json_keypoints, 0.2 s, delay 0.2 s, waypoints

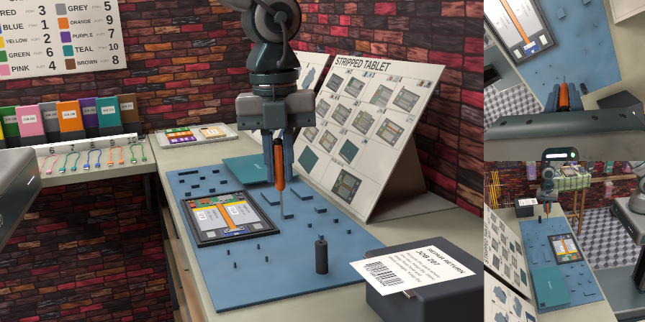R 578 -84 139, 0 0 -100, 96 -30 0, 15. Base. Camera 406 -747 359, 17 95 -28, 98 -19 -8
{"arm": {"points": [577.3, -84.3, 259.1, 560.8, -79.2, 139.1, 594.2, -89.5, 139.1]}, "base": [0.0, 0.0, 0.000]}

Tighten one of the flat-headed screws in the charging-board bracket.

{"arm": {"points": [552.8, -31.7, 243.3, 543.9, -36.6, 123.3, 560.8, -25.9, 123.3]}}
